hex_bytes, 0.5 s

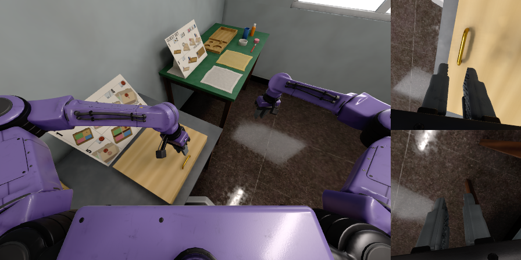R 348 559 453, -1 100 0, -100 -1 -5, 22. L -55 512 225, 20 98 -10, -86 22 46, 22. Base. Head 0 57. Camera 708, 0 84 54, 100 0 0

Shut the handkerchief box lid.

800800800800800800C3F8007EB78F800800800C4D800800800800800
